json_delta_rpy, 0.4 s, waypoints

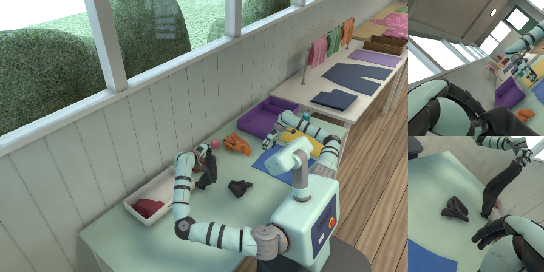R 464 -420 138, 5 17 -98, 30 94 18, 52, tips 12 7 104, 18 72 105, 3 72 105. L 573 -3 310, 11 -56 -82, -14 81 -57, 2, tips 13 -35 103, 18 -49 105, 4 -49 105. Base. Camera -195 848 1267, 55 -59 -59, -76 -65 -5

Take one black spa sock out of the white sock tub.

{"right": {"thumb": {"thumb_x": 0.1, "thumb_y": -0.3, "thumb_z": 0.0}, "index": {"index_x": 0.0, "index_y": 0.4, "index_z": 0.0}, "middle": {"middle_x": 0.0, "middle_y": 0.4, "middle_z": 0.0}}, "left": {"position": {"x": -77.0, "y": 94.5, "z": -103.7}, "rotation": {"roll": 2.8, "pitch": 0.7, "yaw": -5.0}, "grip": 0.00, "thumb": {"thumb_x": 1.1, "thumb_y": -13.5, "thumb_z": -6.0}, "index": {"index_x": -1.4, "index_y": 9.6, "index_z": -3.5}, "middle": {"middle_x": 0.1, "middle_y": 4.2, "middle_z": -2.0}}}
